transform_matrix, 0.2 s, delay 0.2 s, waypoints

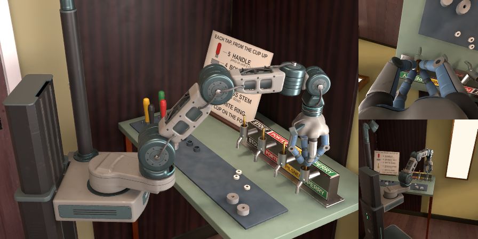R 681 10 162, 0 0 -100, -7 100 0, 17, tips 0 -17 157, 17 0 157, 0 19 158, -18 0 157. Base. Camera 382 -1356 1011, -6 88 -46, 100 6 -2
matrix: -0.998 -0.068 -0.001 0.681 -0.068 0.998 0.000 0.010 0.001 0.000 -1.000 0.162; gripper: 0.017; thumb: 0.000 -0.017 0.157; index: 0.017 0.000 0.157; middle: 0.000 0.019 0.158; ring: -0.018 0.000 0.157
base: 0.000 0.000 0.000

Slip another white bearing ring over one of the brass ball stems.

matrix: -0.998 -0.068 -0.001 0.681 -0.068 0.998 0.000 0.010 0.001 0.000 -1.000 0.174; thumb: 0.000 -0.018 0.157; index: 0.018 0.000 0.157; middle: 0.000 0.018 0.157; ring: -0.017 0.000 0.157
